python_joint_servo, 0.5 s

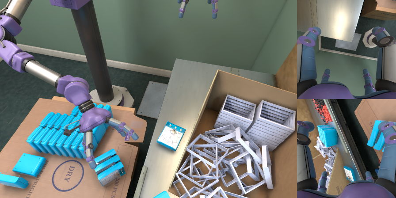R joints -13 68 87 40 -41 -72, 596 -757 891, 66 -39 -64, -2 84 -54, 195, tips 0 -124 170, 124 0 170, 0 124 170, -124 0 170. L joints 85 -23 26 56 -146 144, 736 -37 1171, 0 0 -100, -46 -89 0, 195, tips 0 110 179, 110 0 179, 0 -110 179, -110 0 179. Camera 871 -1023 1615, -24 60 -77, 93 36 -1
right.servo_j([-0.230, 1.181, 1.521, 0.705, -0.719, -1.254])
right.gripper.move(0.195)
right.move_thumb(0.000, -0.124, 0.170)
right.move_index(0.124, 0.000, 0.170)
right.move_middle(0.000, 0.124, 0.170)
right.move_ring(-0.124, 0.000, 0.170)
left.servo_j([1.489, -0.407, 0.454, 0.982, -2.541, 2.508])
left.gripper.move(0.195)
left.move_thumb(0.000, 0.110, 0.179)
left.move_index(0.110, 0.000, 0.179)
left.move_middle(0.000, -0.110, 0.179)
left.move_ring(-0.110, 0.000, 0.179)

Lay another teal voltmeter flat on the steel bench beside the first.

right.servo_j([-0.084, 1.020, 1.324, 0.797, -0.786, -1.483])
right.move_index(0.124, -0.001, 0.170)
right.move_ring(-0.125, 0.000, 0.170)
left.servo_j([1.488, -0.408, 0.456, 0.984, -2.545, 2.511])
